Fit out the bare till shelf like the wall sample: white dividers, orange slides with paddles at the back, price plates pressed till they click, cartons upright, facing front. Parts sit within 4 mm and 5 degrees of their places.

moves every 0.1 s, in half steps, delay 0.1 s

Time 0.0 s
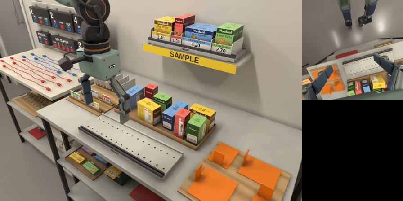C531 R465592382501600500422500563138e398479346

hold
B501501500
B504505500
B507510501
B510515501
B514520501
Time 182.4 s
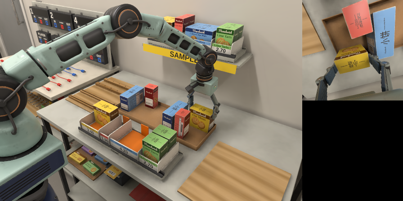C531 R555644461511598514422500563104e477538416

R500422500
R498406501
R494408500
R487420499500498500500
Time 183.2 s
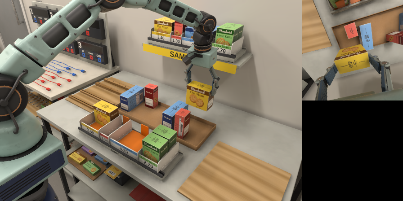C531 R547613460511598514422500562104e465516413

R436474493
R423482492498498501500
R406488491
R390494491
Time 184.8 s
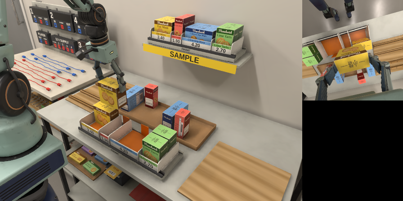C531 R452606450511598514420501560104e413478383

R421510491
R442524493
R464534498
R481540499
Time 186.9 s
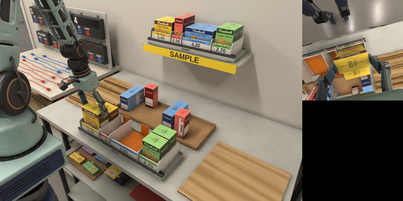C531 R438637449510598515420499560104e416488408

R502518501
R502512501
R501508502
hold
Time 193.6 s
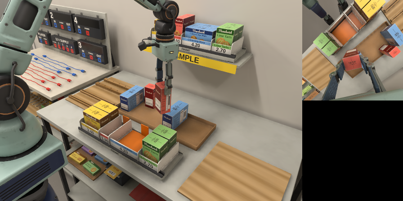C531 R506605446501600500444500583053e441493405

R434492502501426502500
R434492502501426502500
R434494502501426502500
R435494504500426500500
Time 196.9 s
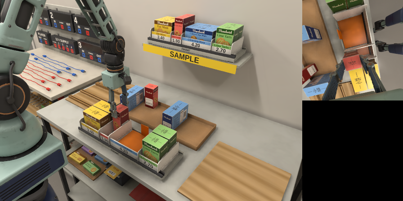C531 R465634447502600501441502419053e437491405

R500500500500500500510
hold
hold
hold
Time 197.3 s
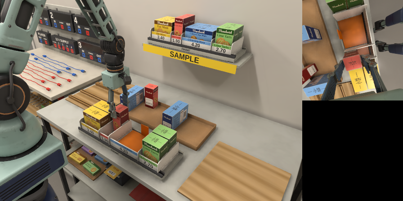C531 R465634447502600501441502419063e437491405

R500488500
R500468500
R501454502
R502452506
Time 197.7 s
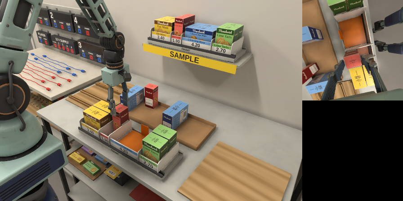C531 R465628448502600501441502420063e435488401

R506458513
R513466523
R522474535500498500495
R528484548
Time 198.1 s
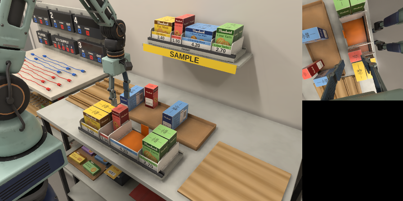C531 R467620453502600501441502419063e434487399

R536492561498498501500
R544498575498496501500
R551502587501496502500
R559502598502496501500
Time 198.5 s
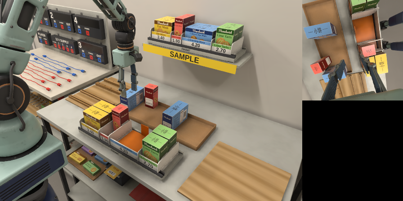C531 R476619468501600500443500418058e441495409

R562502603502496499500
R560504604500496500500
R557504598
R553504587502498499500
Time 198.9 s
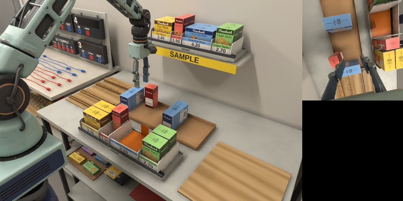C531 R489619491500600499445499416058e450512423

R544506569504496499500
R533514551
R522524535
R513532523
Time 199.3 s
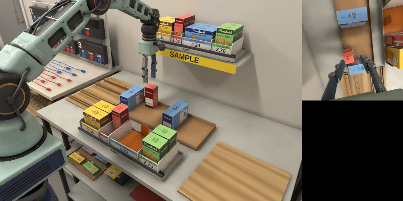C531 R496622503500600500447499415058e454526430

R508530514500498500500
R504522507
R501514502
R500508500
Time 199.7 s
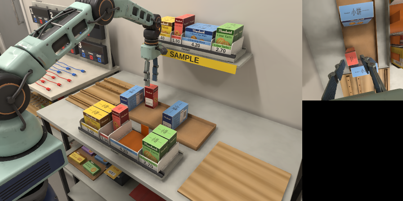C531 R497628505500600499448499415058e455532433

hold
hold
hold
R499512504502502499500
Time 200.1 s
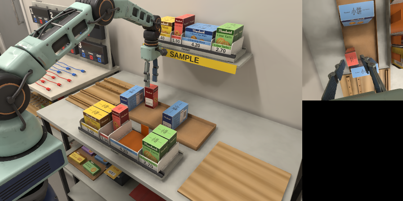C531 R497628505500600500447500415058e455532432

R500526508502504499500
R500534506
R499532504
R498528501
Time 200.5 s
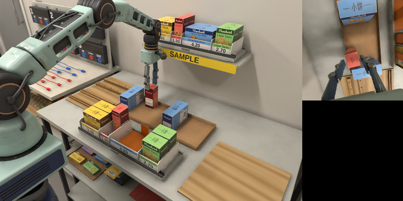C531 R497635506500600500446500416058e456536434

R500520500502502499484
R500510500
hold
hold
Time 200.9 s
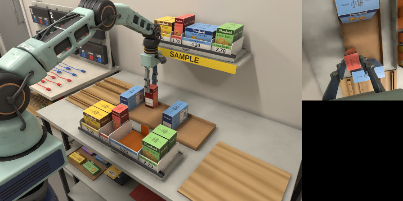C531 R497637506500600501445501416045e456536434

R500496500
R500476500
R500454500500502500500
R499438498500512500500
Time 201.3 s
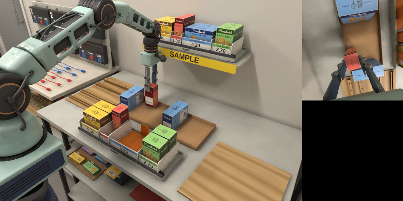C531 R497632506500600501445501417044e456534433

R496434493498522501500
R489436482498526501500
R482446472500528500500
R474452459500532500500
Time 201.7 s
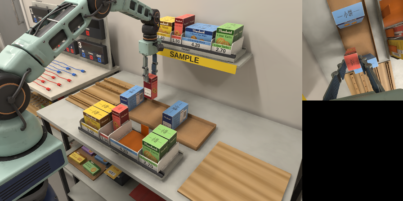C531 R495619502500600501430501428044e452523429

R468456447498536501500e462424469
R460458432498540501500e453418459
R451460420498546501500
R445458407498552501500
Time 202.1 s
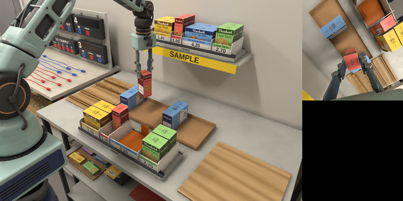C531 R485609485501600501409501458044e443504420

R442456404498554501500
R440456403496554501500
R440458403496554501500
R440458403496556501500
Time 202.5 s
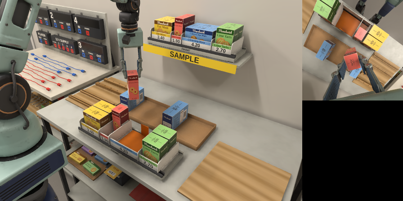C531 R474600466501600501400501493044e429488403

R442456404498556501500
R444458405499554502500
R449462413497548503500
R458476431496538501500
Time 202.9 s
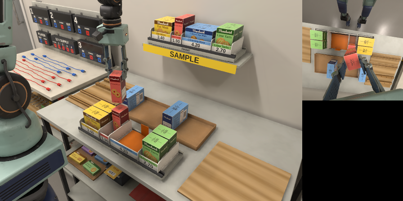C531 R461591444500600501407500536044e418478383

R469492448496530501500
R477512463496524501500
R484526473498520501500
R489538482498520501500
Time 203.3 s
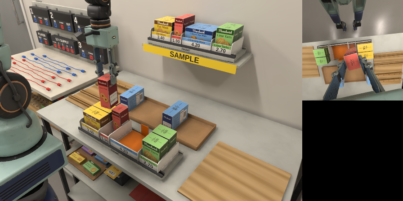C531 R456594437500600500414500551044e415477375

R495540489498518501500
R499532496498512501500
R499520498
R499512498
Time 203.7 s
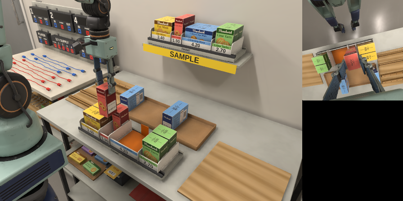C531 R456601435500600499419500559044e416477378

R500506500
hold
hold
R498518501504502499500
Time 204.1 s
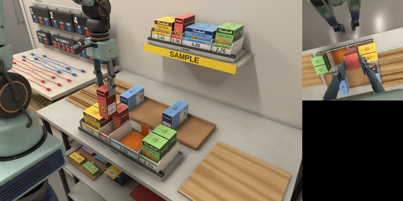C531 R456601435500600499419500559044e416477379

R498540501506504498500
R500552500
R500556500
R500560500
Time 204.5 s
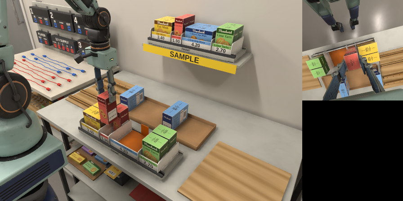C531 R455612435501600502420500560044e419479385

R500560500
R500558500
R500556500
R500548500
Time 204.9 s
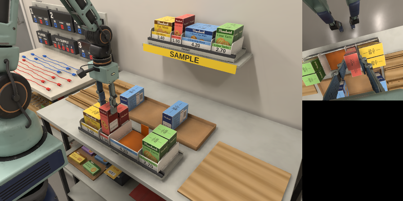C531 R455627435501600501420500560044e424483395

R501538502
R503526503
R503518503
R502512501
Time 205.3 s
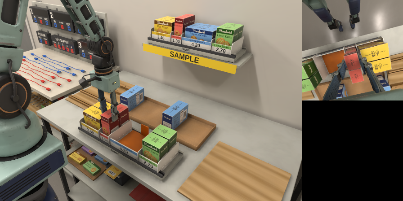C531 R456632436501600502420500560044e427486401

R500508500
hold
hold
R500500500
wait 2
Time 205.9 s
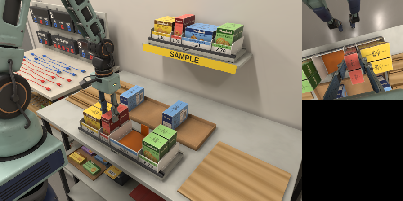C531 R456633436501600502420500560044e428486401

hold
R500500500500500500509
hold
hold
hold
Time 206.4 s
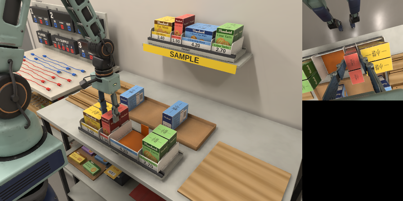C531 R456633436501600502420500560053e428486401

R500492500
R499472498
R498458501
R500454508
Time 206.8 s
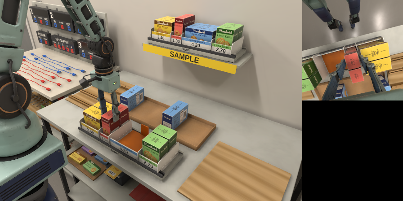C531 R456629436501600502420500560054e425484397

R505460519
R509470533
R511482547500500500514
R515494562500498500500
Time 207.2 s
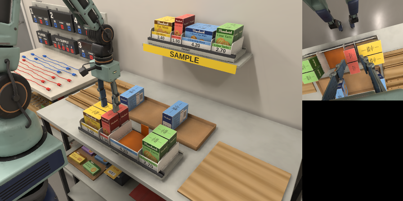C531 R457621441501600502420500560054e423483396

R518504578
R523512595498498501500
R525516611
R529518619
